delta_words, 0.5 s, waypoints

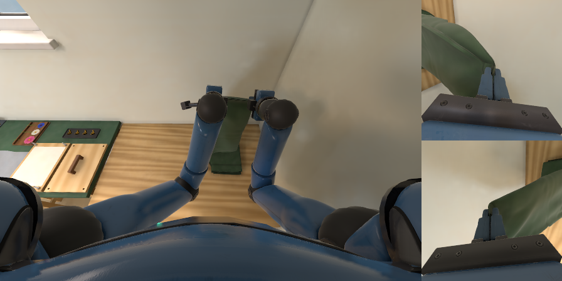R 165 402 442, -5 55 83, -2 83 -55, 6. L 13 396 456, 5 55 83, 8 -83 55, 6. Base. Head 0 57. Camera 1755, 0 84 54, 100 0 0

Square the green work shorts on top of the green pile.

R left 3 up 1 tipleft 4 close 3 L left 4 up 12 near 1 tipnear 1 tipleft 4 close 3
